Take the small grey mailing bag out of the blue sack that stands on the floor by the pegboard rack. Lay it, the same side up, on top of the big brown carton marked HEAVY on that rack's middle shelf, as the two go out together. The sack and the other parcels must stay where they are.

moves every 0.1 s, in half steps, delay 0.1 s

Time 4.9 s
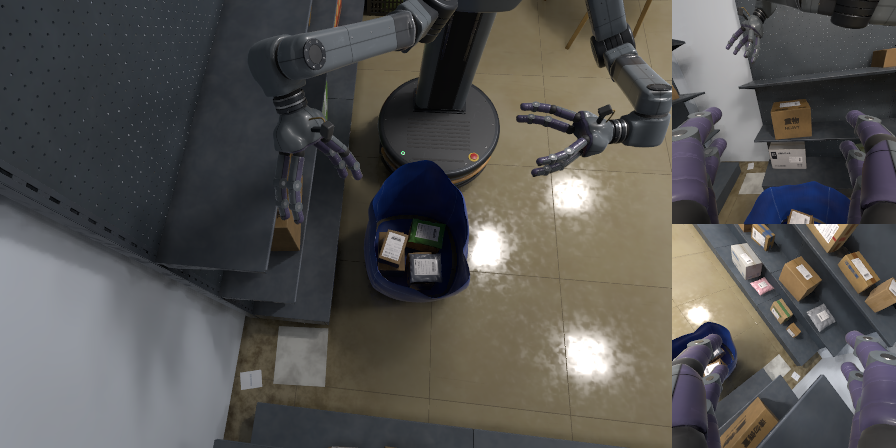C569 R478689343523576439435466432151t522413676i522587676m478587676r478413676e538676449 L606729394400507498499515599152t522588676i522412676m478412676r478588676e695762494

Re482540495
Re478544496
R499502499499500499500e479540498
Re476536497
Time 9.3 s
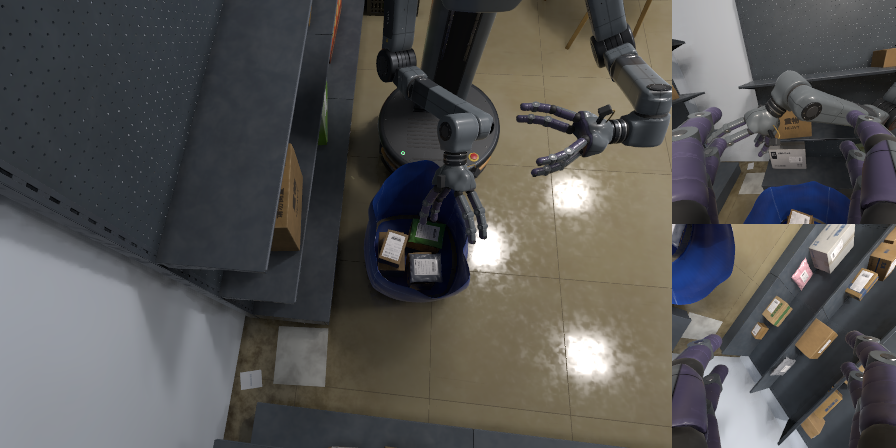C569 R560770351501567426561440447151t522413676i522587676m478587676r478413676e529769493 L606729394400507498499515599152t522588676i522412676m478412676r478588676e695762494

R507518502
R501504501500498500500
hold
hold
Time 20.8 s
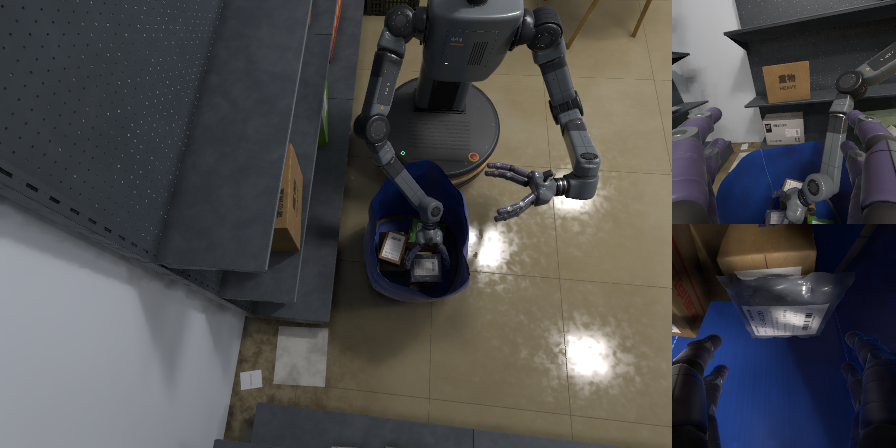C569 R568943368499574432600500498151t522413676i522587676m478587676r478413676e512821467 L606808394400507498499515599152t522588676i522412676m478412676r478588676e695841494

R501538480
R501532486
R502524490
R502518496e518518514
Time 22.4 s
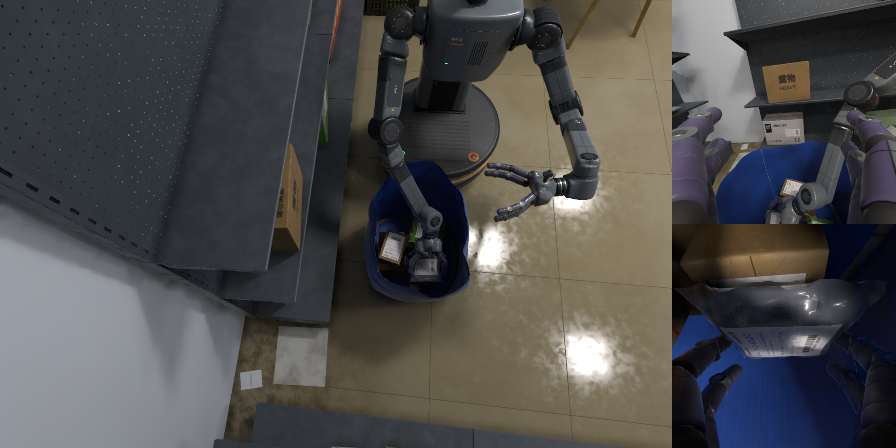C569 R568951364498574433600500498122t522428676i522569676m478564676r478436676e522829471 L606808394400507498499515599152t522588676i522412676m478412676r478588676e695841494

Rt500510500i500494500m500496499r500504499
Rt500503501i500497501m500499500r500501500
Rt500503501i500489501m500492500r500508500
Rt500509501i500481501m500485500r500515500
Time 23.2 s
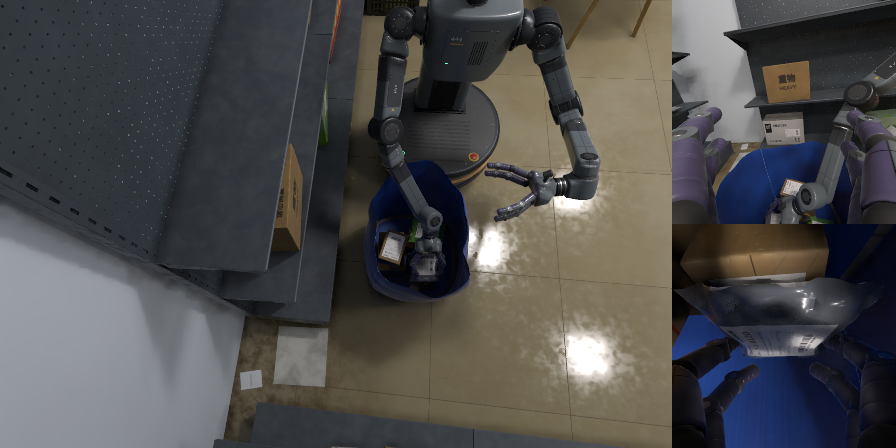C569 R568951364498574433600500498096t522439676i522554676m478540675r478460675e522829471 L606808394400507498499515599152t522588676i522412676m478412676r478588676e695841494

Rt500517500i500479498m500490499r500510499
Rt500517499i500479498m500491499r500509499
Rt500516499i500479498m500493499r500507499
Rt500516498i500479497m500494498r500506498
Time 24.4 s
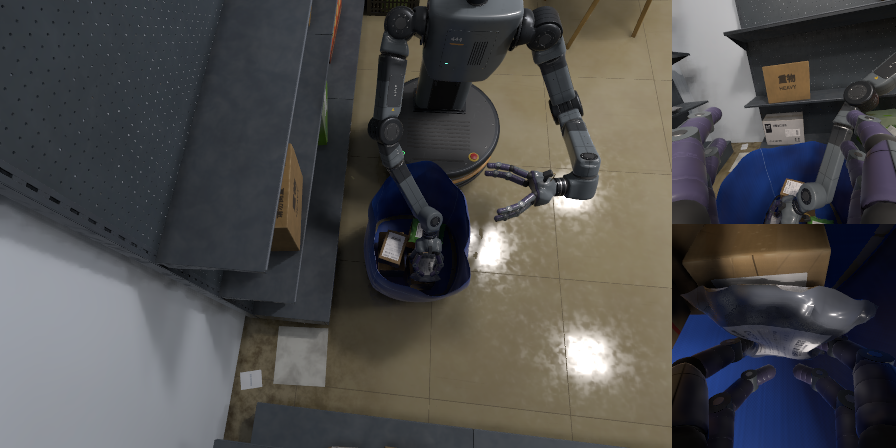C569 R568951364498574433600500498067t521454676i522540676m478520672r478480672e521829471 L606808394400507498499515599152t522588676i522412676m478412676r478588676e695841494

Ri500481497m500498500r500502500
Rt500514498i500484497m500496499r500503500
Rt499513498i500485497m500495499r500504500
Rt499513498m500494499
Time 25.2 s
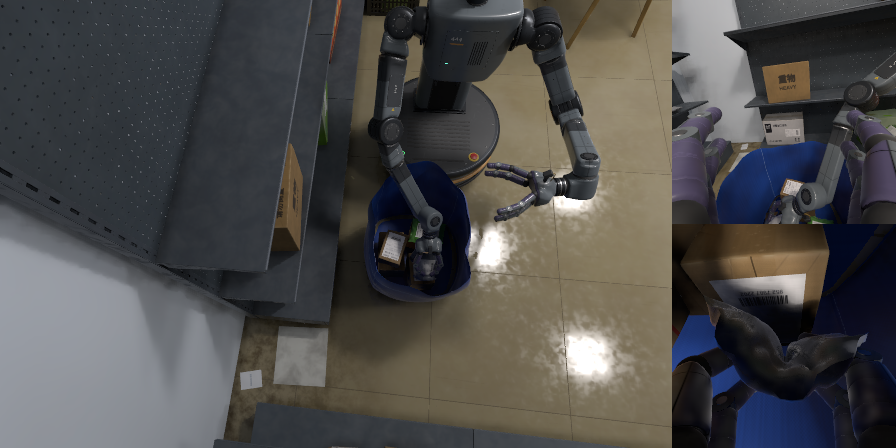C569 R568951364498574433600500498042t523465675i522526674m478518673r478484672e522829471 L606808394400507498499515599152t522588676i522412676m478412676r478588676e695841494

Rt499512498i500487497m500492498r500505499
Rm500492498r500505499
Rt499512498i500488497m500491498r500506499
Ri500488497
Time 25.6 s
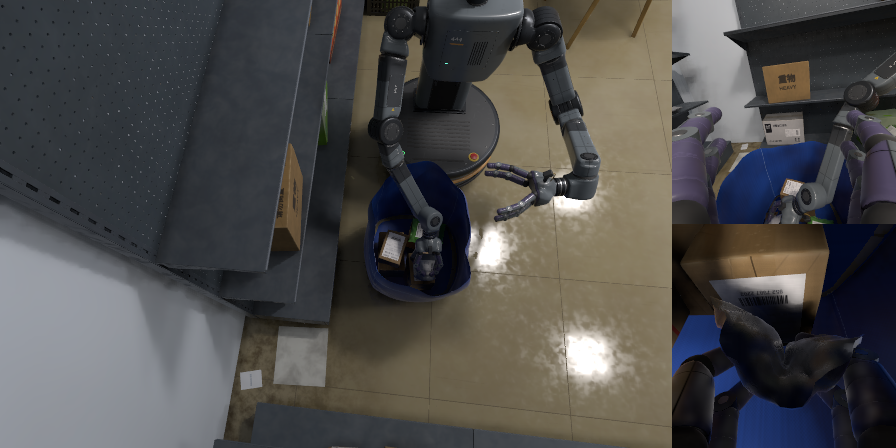C569 R568951364498574433600500498036t523468676i522523674m478517673r478486672e522829471 L606808394400507498499515599152t522588676i522412676m478412676r478588676e695841494

Rt499512497i500487497m500491497r500507498
Ri500487497m500490497r500507498
Rt500511497r500507498
hold
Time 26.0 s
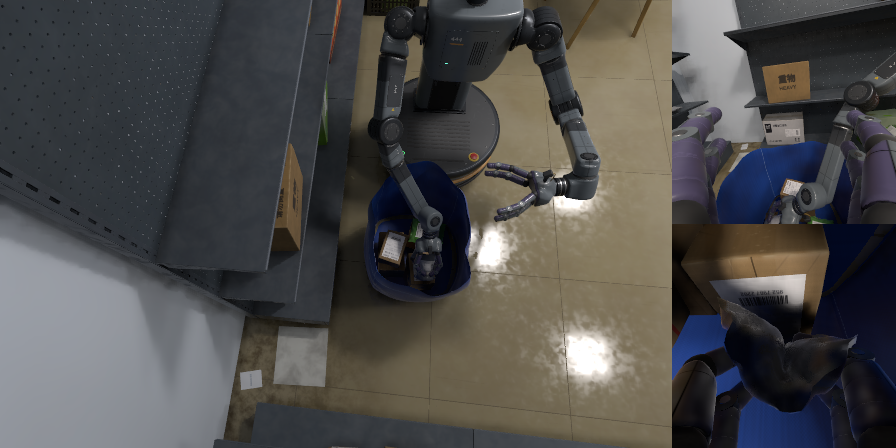C569 R568951364498574433600500498030t522471675i522520674m478515674r478487673e521829471 L606808394400507498499515599152t522588676i522412676m478412676r478588676e695841494

Rt500509498i500491498m500492498r500505499
Rt499507498i500493498m500494498r500504499
Rt499506499i500495499m500496499r500502500
Rt499505499i500496499m500498499r500500501
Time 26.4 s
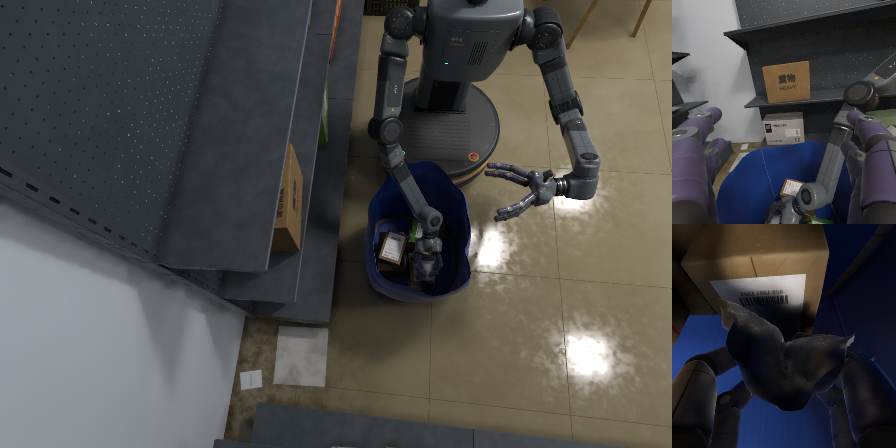C569 R568951364498574433600500498031t523471676i522521675m478516674r478486673e521829471 L606808394400507498499515599152t522588676i522412676m478412676r478588676e695841494

Rt499504499i500497499m500499500r500499501
Rt499504499i500497499m500499500r500498501
hold
Rt500507499i500491498m500496499r500501500
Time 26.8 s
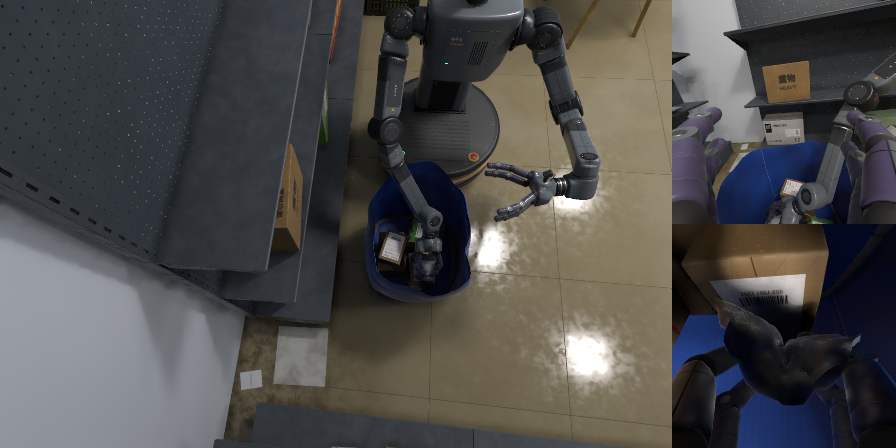C569 R568951364498574433600500498040t522468676i522526676m478518675r478484674e521829471 L606808394400507498499515599152t522588676i522412676m478412676r478588676e695841494

Rt500510498i500487497m500492498r500505499
Rt500512497i500485496m500491497r500507498
Rt499511497i500487496m500492497r500505498
Rt499508498i500490497m500496498r500502499
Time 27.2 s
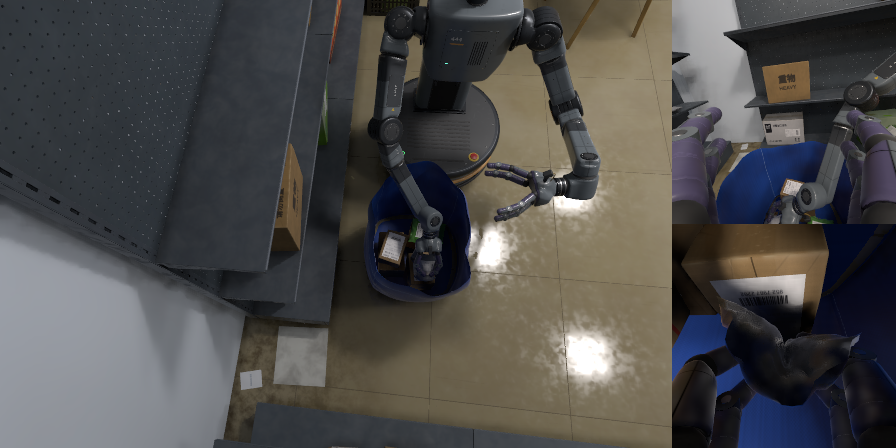C569 R568951364498574433600500498034t523470676i522523676m478516675r478487674e521829471 L606808394400507498499515599152t522588676i522412676m478412676r478588676e695841494

Rt499505499i500494499m500498499r500499500
R500498500t500504499i500495499m500499500r500498501 L500498500
R500492500i500496499m500499500r500498501e500492500 L500492500e500492500
R499486499t500505499m500499500r500498501e503486500 L500484500e500484500
R501480499t499507499i500492498m500497499r500501500e503480500 L500478500e500478500
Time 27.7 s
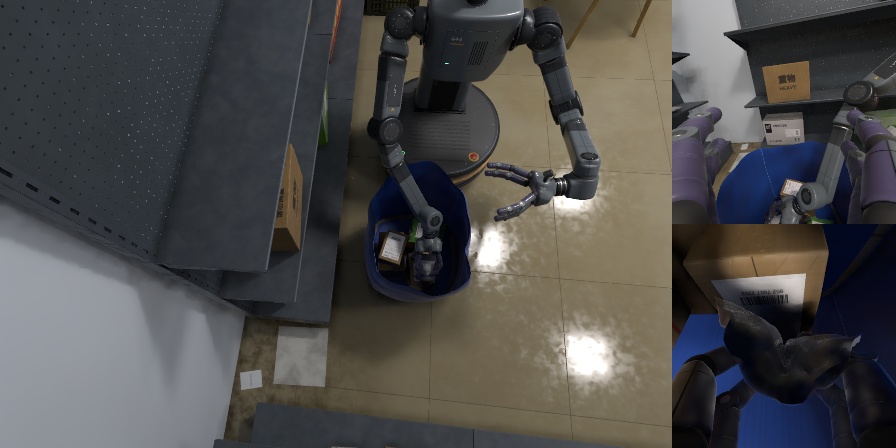C569 R568950364498574433600500498041t523467677i522527677m478518676r478484675e521827471 L606807394400507498499515599152t522588676i522412676m478412676r478588676e695839494

R501474499t499509498i500489497m500494498r500503499e500474500 L500474500e500472500
R500466500i500488497e500466500 L500466500e500466500
R500458500i500489497m500495498e499460499 L500460500e500460500
R500454500t500507498i500492498m500497499r500501500e496456498 L499454501e500458500
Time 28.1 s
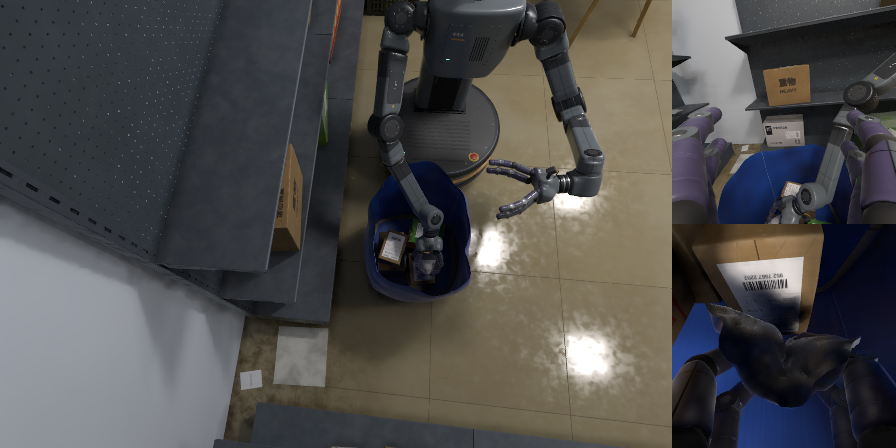C569 R568944364498574433600500498037t522469677i522525676m478517675r478485675e521820471 L607800394400507498499515599152t522588676i522412676m478412676r478588676e695832494

R500448500t500505499i500494499m500498499r500499500e490452495 L500450500e500458497
R500448500i500495499m500499500e489452497 L500450500e500458497
R500456500t499504499i500495499e497458500 L500456500e500458500
R500460500i500495499m500499500e500460500 L500460500e501458501
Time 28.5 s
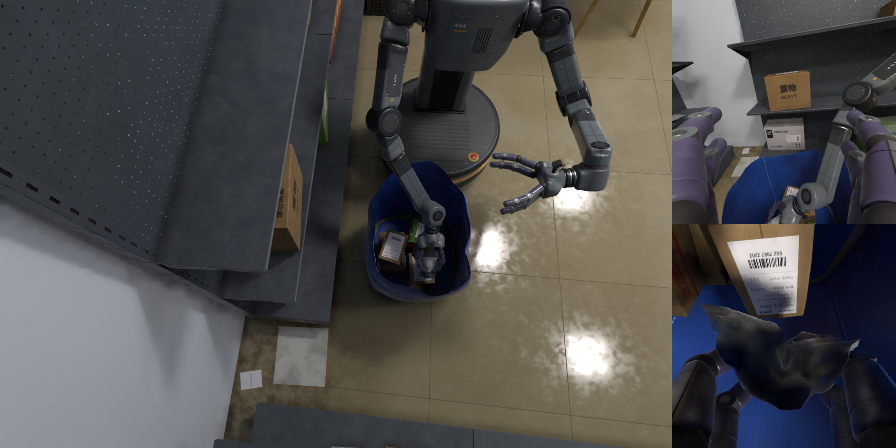C569 R568934364499574433600500498037t523469677i522525676m478517675r478483675e519813470 L606791394400507498499515599152t522588676i522412676m478412676r478588676e696825494

R500460500m500499500e500460500 L500460500e500460500
R499460499t500505499r500500501e500460500 L499462501e499462501
R499460501t500506499i500492498m500498499r500502500e500460500 L499460501e499460501
R500458500m500497499e500458500 L500458500e500458500
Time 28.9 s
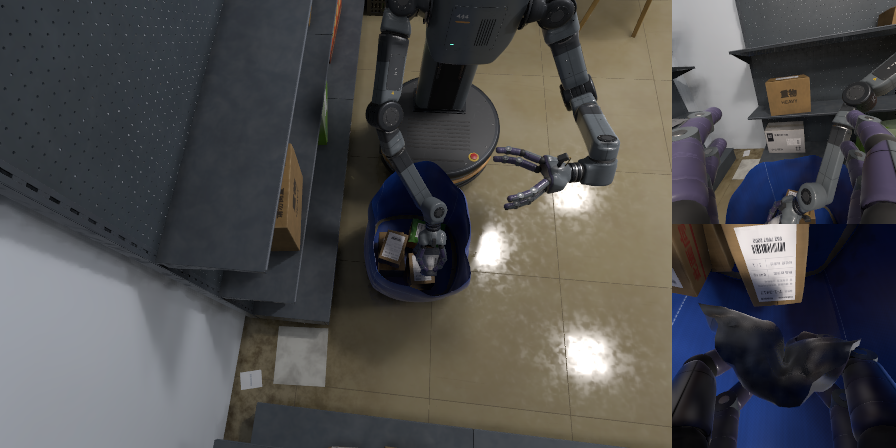C569 R568924364498574433600500498040t522467677i522527677m478518676r478482676e519802470 L606781394400507498499515599152t522588676i522412676m478412676r478588676e696814494

R500460500e503460500 L501460501e501458501
R500460500m500498499r500501499e500460500 L501460501e501460501
R501460501i500493498e500460500 L500460500e500460500
R500460500m500499499e500460500 L500460500e499460499
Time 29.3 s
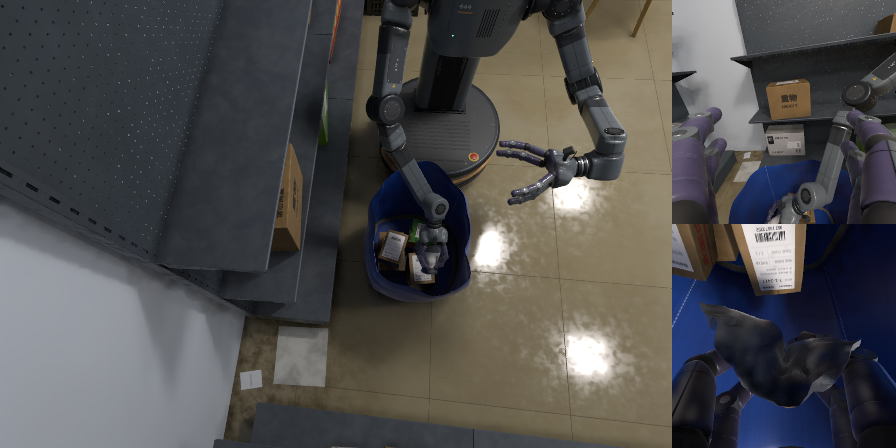C569 R568915364499574433600500498040t522467677i522527677m478518676r478483675e520793470 L607772394400507498499515599152t522588676i522412676m478412676r478588676e696805494

R500460500e500460500 L500462500e500460500
R500460500e500460500 L500462500e500460500
R500456500t500507498i500492498m500497499e497458500 L499456501e500460500
R500458500i500491498r500502500e497458500 L499456501e500460500
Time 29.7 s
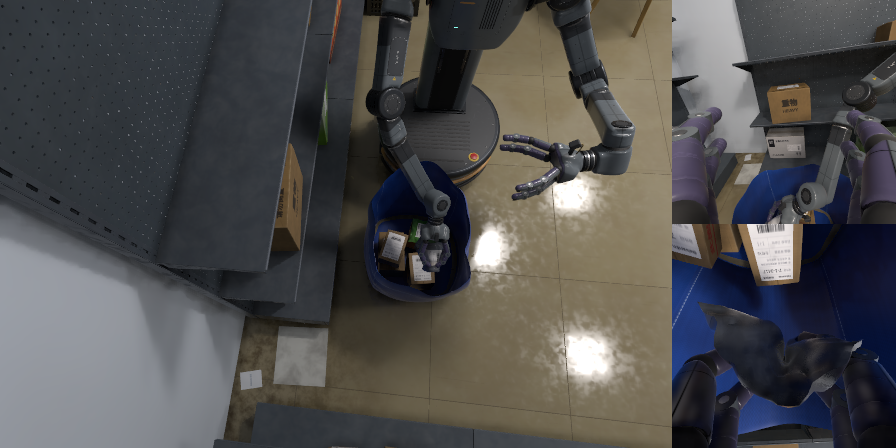C569 R568907364498574433600500498041t522467677i522527677m478518675r478483675e519784470 L607764394400507498500515599152t522588676i522412676m478412676r478588676e696797494

R500462500t500508498i500490497m500496499r500503499e503462500 L500462500e499462501
R500460500m500496499e500460500 L500462500e500460500
R500458500m500496499r500503499e497460500 L500460500e500460500
R499458499e500460500 L500458500e500460500
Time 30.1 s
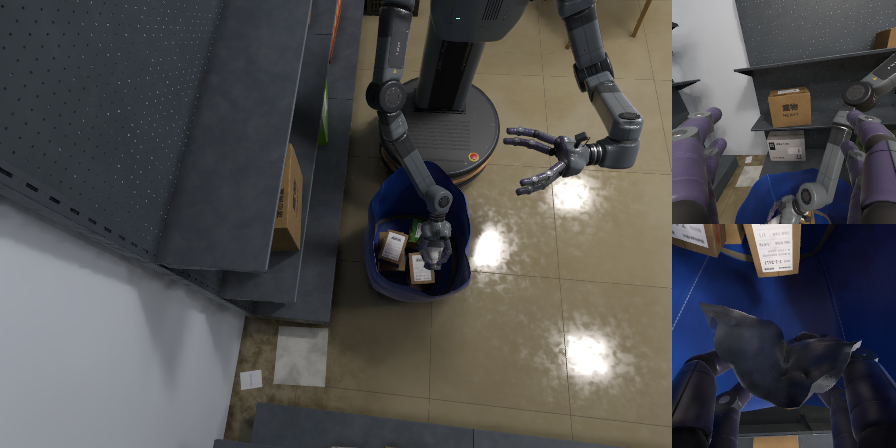C569 R568899364499574433600500498039t523468677i522526676m478517675r478483675e520777470 L606756394400507498499515599152t522588676i522412676m478412676r478588676e696790494

R499462501e501460501 L500460500e500460500
R500462500e503460500 L500460500e500460500
R500462500i500492498m500497499e501460501 L500462500e499460501
R500458500m500498499r500502499e500458500 L500458500e500460500
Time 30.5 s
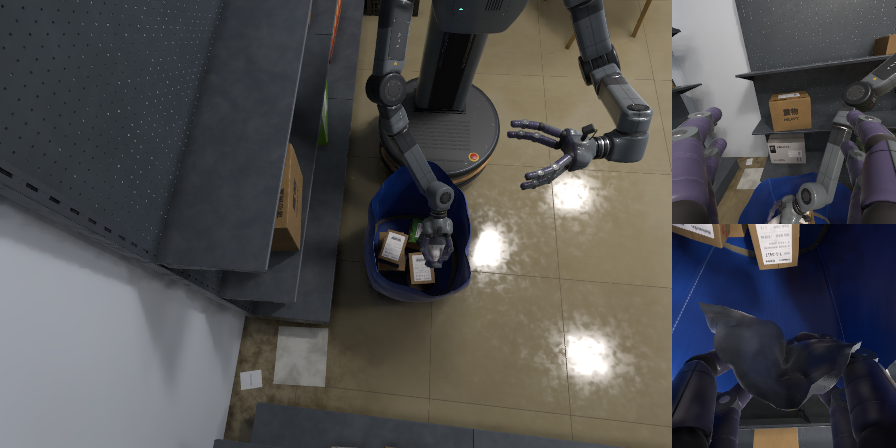C569 R568890364498574433600500498038t523468677i522526676m478517675r478484675e520769470 L606747394400507498499515599152t522588676i522412676m478412676r478588676e696781494

R501458501r500501500e500458500 L499460501e501460501
R500458500t500506499i500493499e499458499 L500458503e501460501
R500460500e500460500 L501462501e500460500
R500460500e500460500 L500460500e500460500
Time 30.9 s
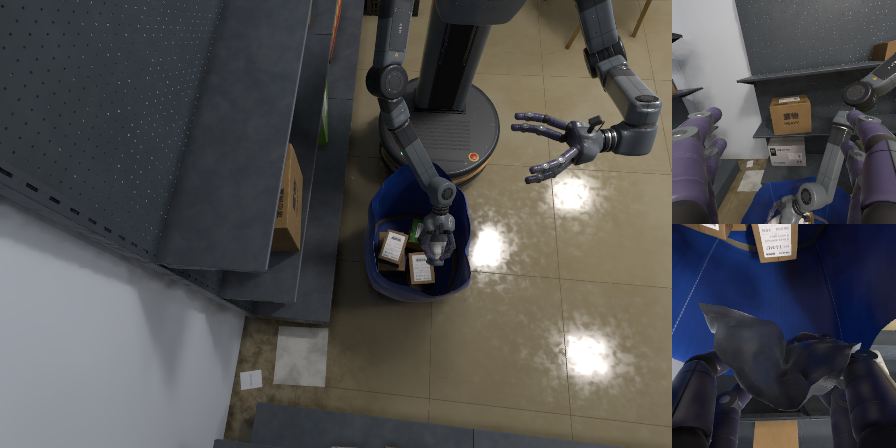C569 R568880364499574433600500498039t523468677i522526676m478517675r478483675e520758470 L606737394400507498499515599152t522588676i522412676m478412676r478588676e696770494

R500460500m500499499e500460500 L500460500e500460500
R500460500t499506499m500499500r500501500e500460500 L500458500e500460500
R500460500i500493499e500460500 L500460500e500460500
R501460501t499505499m500499500r500499500e499460501 L500460500e500460500
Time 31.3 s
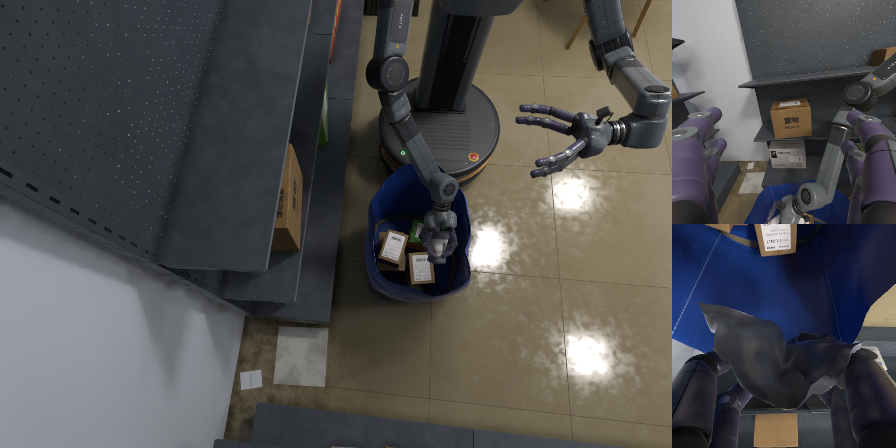C569 R568873364498574433600500498040t523468677i522527677m478518675r478483675e520751470 L606729394400507498499515599152t522588676i522412676m478412676r478588676e696764494

R500460500m500499500e499460501 L500460500e499460501
R499458501i500493498e499460501 L500458500e500460500
R500458500e500458500 L499460501e500460500
R500460500t500505499i500493498m500500499e500458500 L499460501e500460500
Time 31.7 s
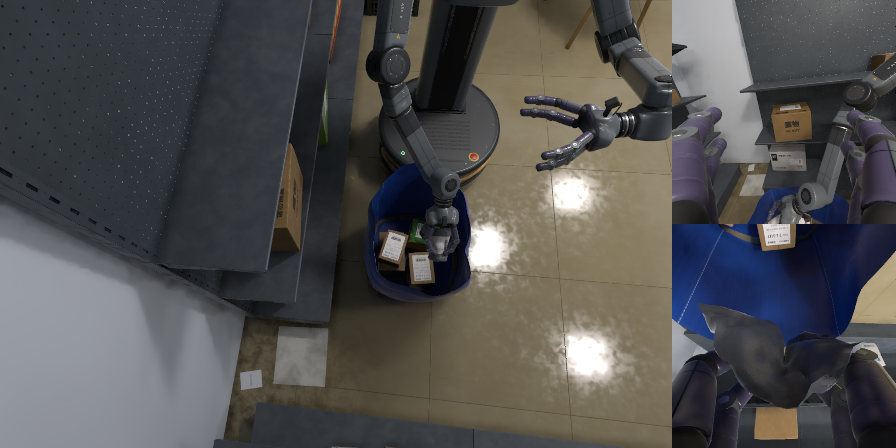C569 R568863364499574433600500498041t522467677i522528677m478518676r478482675e520740470 L606719394400507498499515599152t522588676i522412676m478412676r478588676e696753494

R500460500e500460500 L500460500e499460501
R500464500e504462502 L500464500e499460501
R500468500m500499500e510466505 L500470500e498462504
R500476500t500506498i500492498m500498500r500501500e508472503 L500476500e498468504
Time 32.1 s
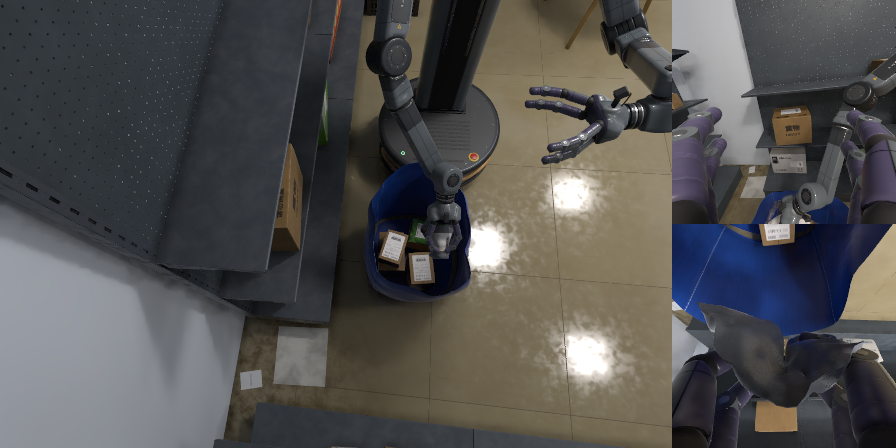C569 R568856364498574433600500498042t522467677i522528677m478519675r478482675e520734470 L606712394400507498499515599152t522588676i522412676m478412676r478588676e696746494

R500482500i500491498m500497500r500502500e504480502 L500482500e500480503
R501490501t500507498e500490500 L500490500e500490500
Rt500508498i500489497m500496499r500503499 L500494500
Rm500496498
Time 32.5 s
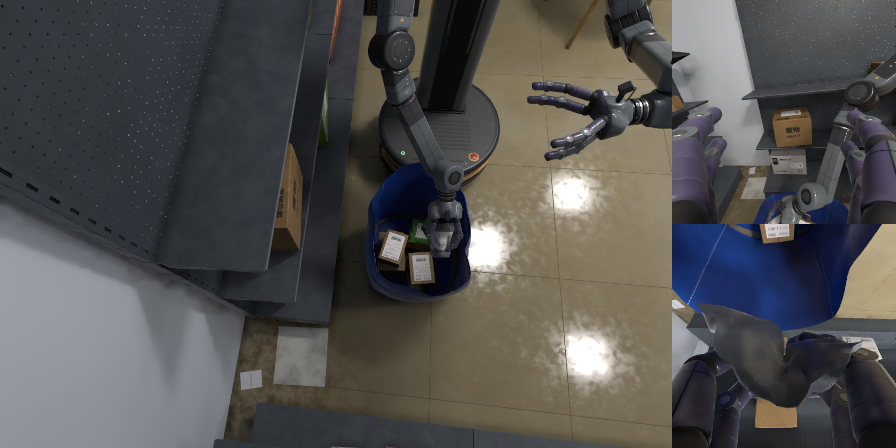C569 R568852364499574433600500498041t522467677i522528677m478518676r478483676e522729471 L606709394400507498499515599152t522588676i522412676m478412676r478588676e695741494

hold
Ri500492498m500497499
hold
Rt500506499m500498500
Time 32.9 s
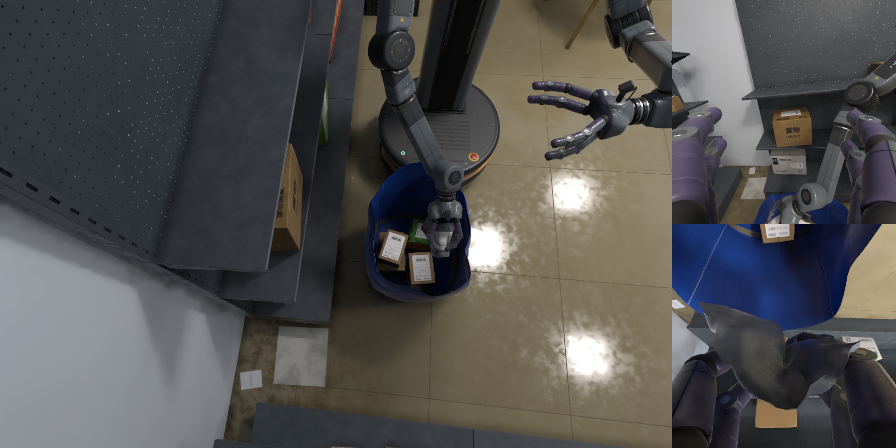C569 R568852364498574433600500498038t523468676i522526676m478517675r478483675e522729471 L606708394400507498499515599152t522588676i522412676m478412676r478588676e695741494

Rr500501499
hold
Ri500494499m500499500
Rt499505499r500500501
hold
R499496501i500494499m500500499
R497486503t500505499
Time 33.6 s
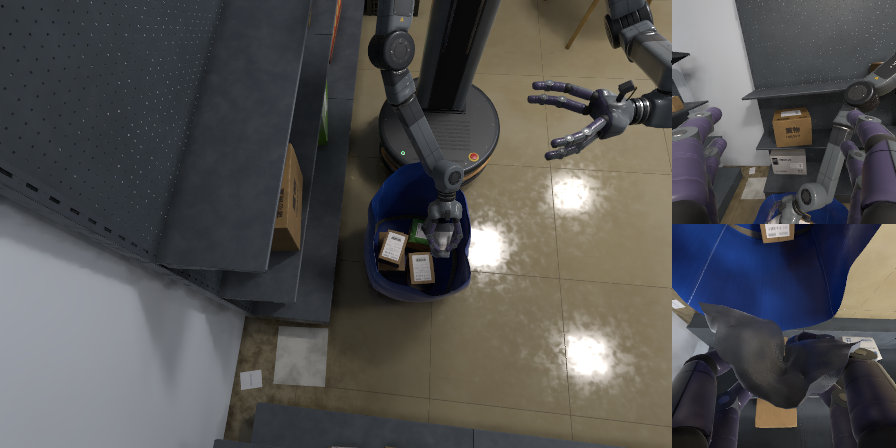C569 R568852364498574433600500498040t522468677i522527677m478518676r478482676e522729471 L606708394400507498499515599152t522588676i522412676m478412676r478588676e695741494

R496472504500502500500r500500499
R488456505500504500500i500494498r500499500
R477442507500508500500t500505499
R459432508500516500500m500499500
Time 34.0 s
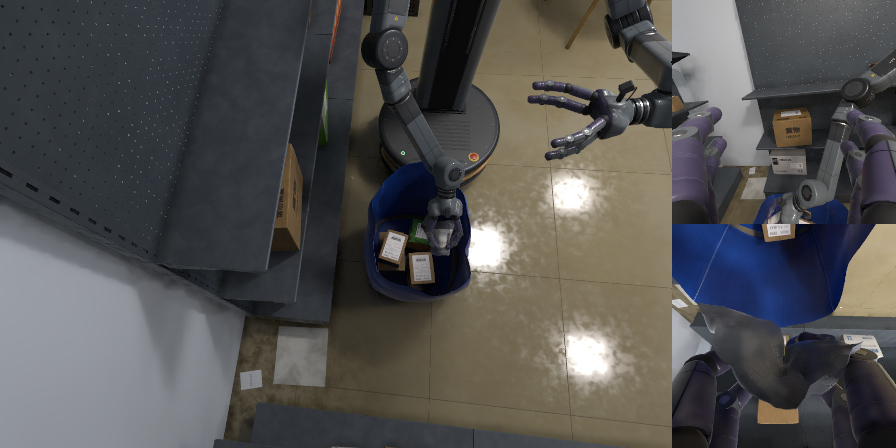C569 R567846365497574433600500496041t523467677i522528677m478519675r478482675e515726469 L607708394400507498499515599152t522588676i522412676m478412676r478588676e695741494

R443426509499522499500t500506499i500491498m500498500r500502500e432456494
R433426507497526500500t499507498i500490497m500496499r500503499
R427428507499530501500
R425434506499532501500i500491498m500497499r500502499
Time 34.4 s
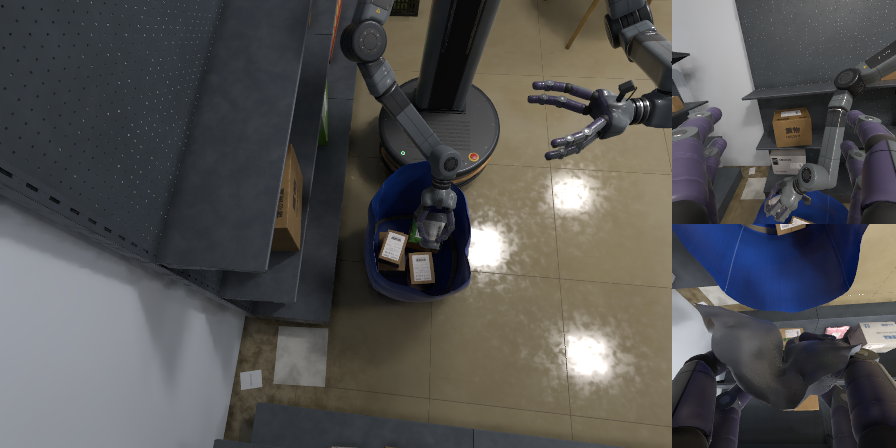C569 R555830367488573433598500482042t523467677i522528677m478518675r478483676e500717469 L606708394400507498499515599152t522588676i522412676m478412676r478588676e695741494

R420438505497532503500m500498500r500501500e454472509
R418440505496532504500m500498499r500501499e460474509
R416442506494532503500e461474511
R416442506494534503500
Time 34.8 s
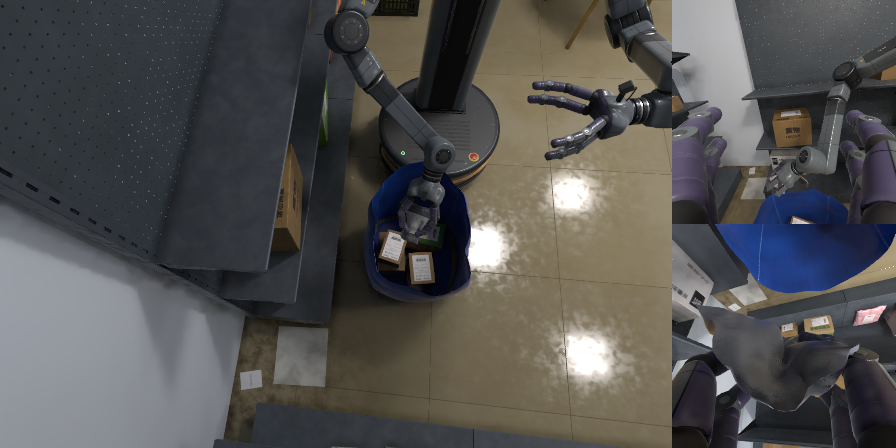C569 R538817368472572436592500460040t522468677i522527677m478518676r478483675e489711471 L606708394400507498499515599152t522588676i522412676m478412676r478588676e695741494

R415444507496534504500
R416446509496534504500t500507498i500490497m500496499r500503499
R415446510496536504500e476480509
R417446510495536507500r500504499e480480508
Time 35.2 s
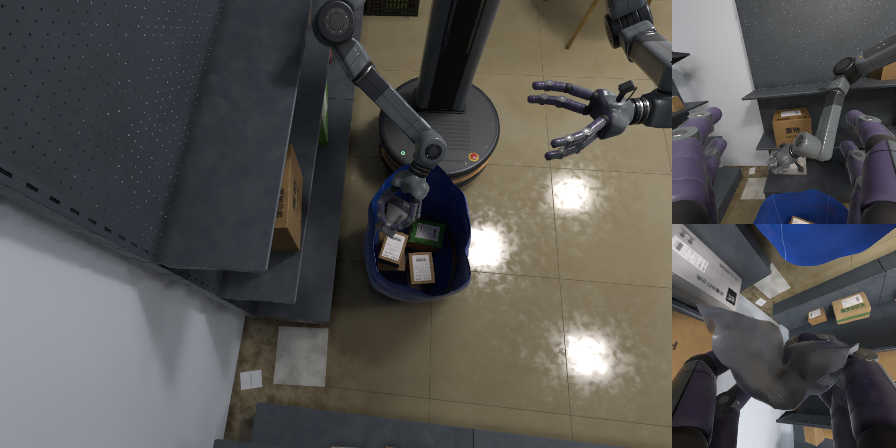C569 R517803371454568443577499436039t522468676i522526676m478517675r478483675e480705475 L606708394400507498499515599152t522588676i522412676m478412676r478588676e695741494

R417446513495534507500t500507498m500496499e480484510
R417446516494534508500i500491498e481484509
R417444516494534511500e484482506
R418446520494534511500
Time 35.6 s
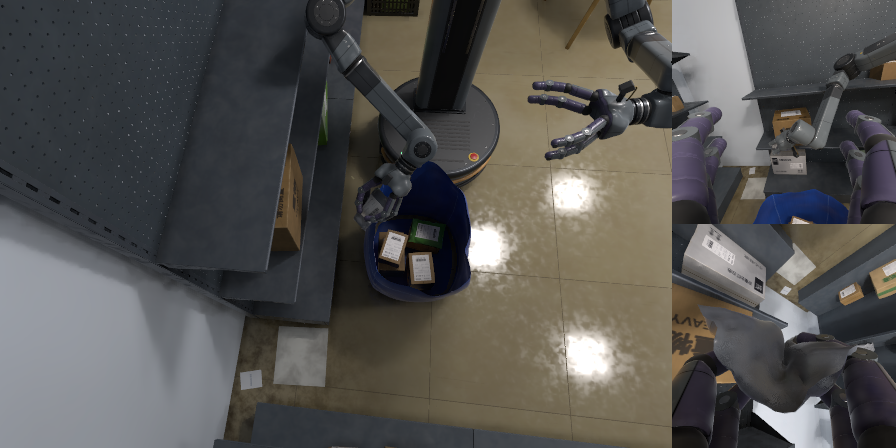C569 R498791374438563454559499419037t522469676i522525676m478517675r478484675e475701478 L606708394400507498499515599152t522588676i522412676m478412676r478588676e695741494

R421446523494534511500t500506499i500492498m500497499r500502499
R424444529495534513500i500493498
R426442532495532515500m500498500r500502500
R428440534495532518500t500505499i500494499r500501500e488482505
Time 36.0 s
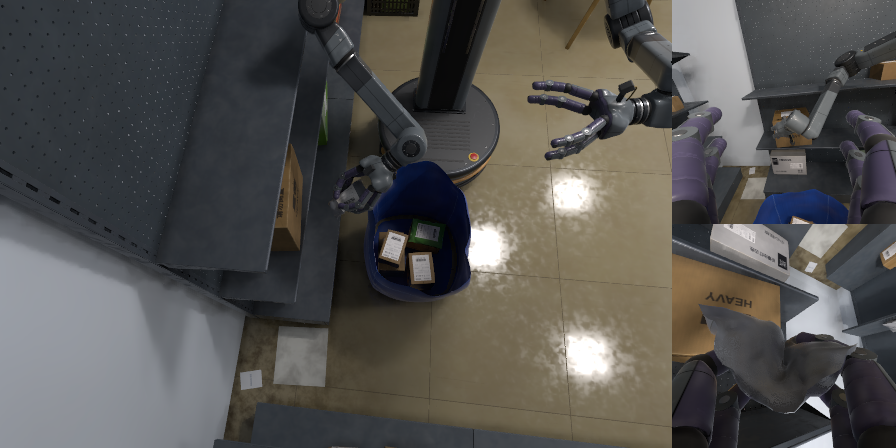C569 R483780380425557467540500408036t522469676i522525676m478517675r478483675e472699480 L606708394400507498499515599152t522588676i522412676m478412676r478588676e695741494

R428442534496532517500i500495499m500499500
R421446526497532514500t500504499r500501500
R416454517498532510500i500495499m500500499r500499500
R408476509500528508500i500495499
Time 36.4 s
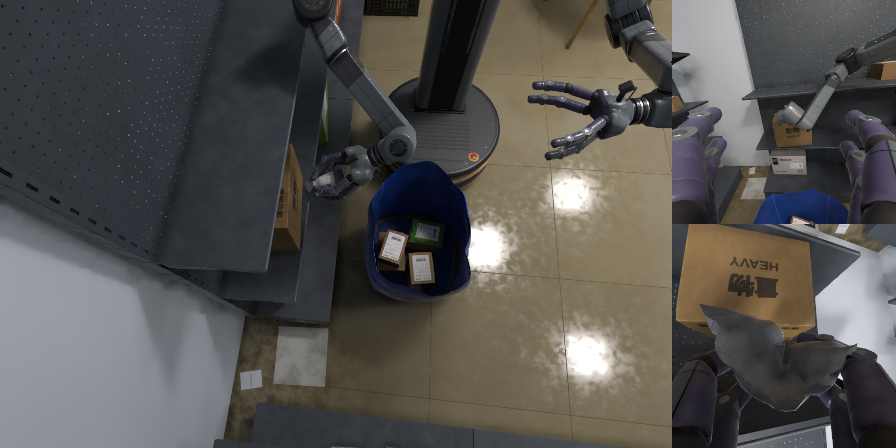C569 R464766387413547486515500401039t523468677i522526676m478517676r478483676e469695482 L606708394400507498499515599152t522588676i522412676m478412676r478588676e695741494

R403502507500522506500e497496503
R401516507500516506500t499507499i500492498m500497500r500503499e497498503
R402518505501512504500t499509498i500489497m500495499r500506498e497502506
R409522507500510503500i500488497m500494498e498508507
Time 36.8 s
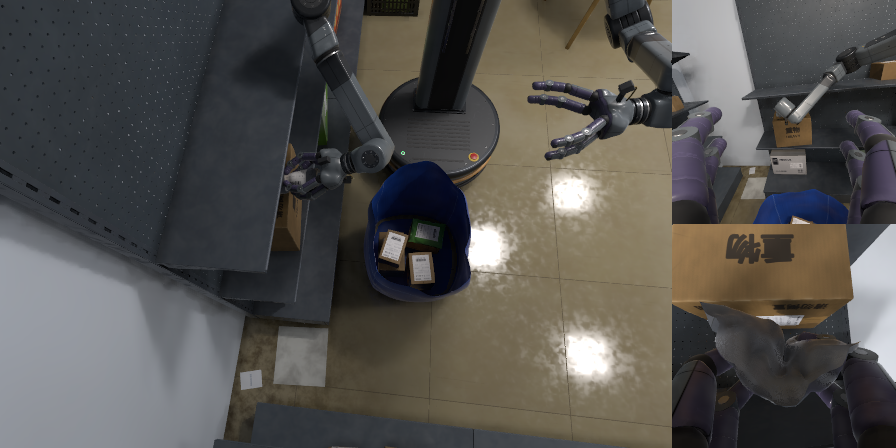C569 R442766389410543501499500400040t522468677i522527677m478518675r478482675e468695483 L606708394400507498499515599152t522588676i522412676m478412676r478588676e695741494

R415520507500508503500i500489497m500496498r500504499e500506503
R425518506500506503500t500505498i500492498m500498499r500502499
R437518506500506503500t500504499i500495499m500499500r500501500
R450520505m500500501r500500501
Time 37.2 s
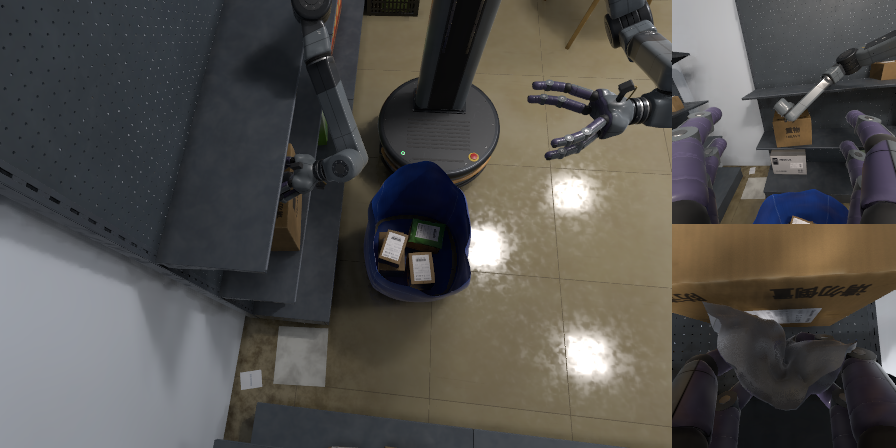C569 R426770391409541506493500400035t522470676i522524676m478517675r478483675e469696483 L606708394400507498499515599152t522588676i522412676m478412676r478588676e695741494

R460518504500502500500t500504499i500496499
R470516503
R479516500m500500499r500500499
R486512502t500505499
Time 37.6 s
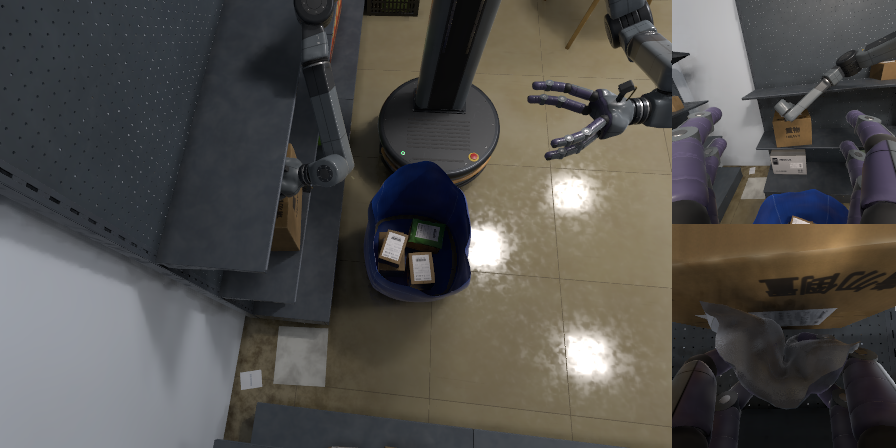C569 R416774392409540509490500400040t522468677i522527677m478518676r478483676e471699482 L606708394400507498499515599152t522588676i522412676m478412676r478588676e695741494

R490508501
Rt500507499i500491498m500496499r500503499
Rt500510498i500487497m500493498r500506498
Ri500486496m500492498r500507498
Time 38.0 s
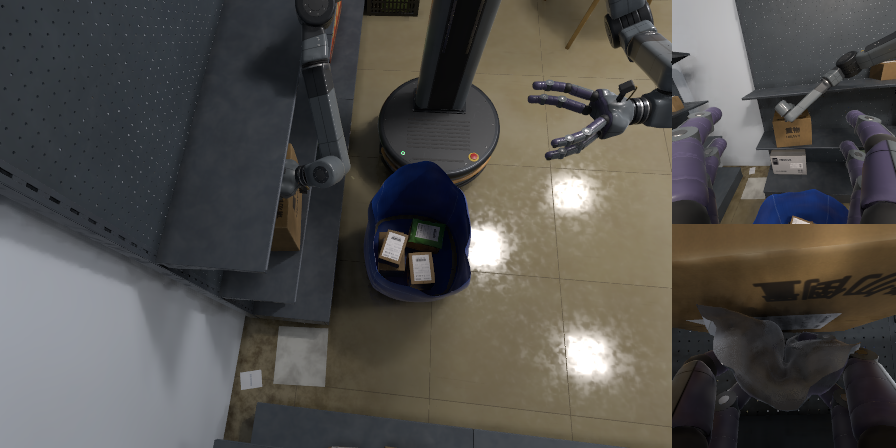C569 R414776392409540509491500400040t522468677i522527677m478518675r478483675e471700482 L607708394400507498499515599152t522588676i522412676m478412676r478588676e695741494

Ri500488497m500494498r500505499
Rt500506498i500492498m500497499r500502499
Rt500505499i500495499m500498500r500501500
Rt500504499i500496499m500499500r500499500
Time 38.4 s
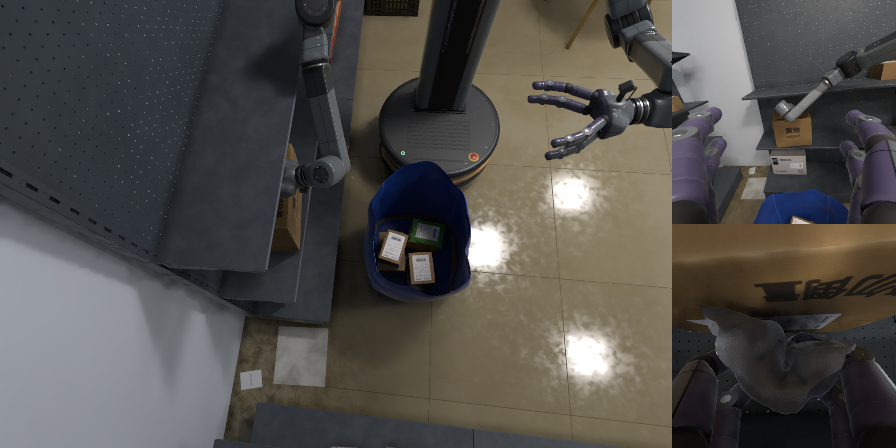C569 R414776392409540509491501400033t522470676i522523676m478516675r478484675e471700482 L606708394400507498499515599152t522588676i522412676m478412676r478588676e695741494

Rt500504499i500496499m500499500
Rm500499500
Rt500504499i500495499
Ri500495499m500500499r500500501
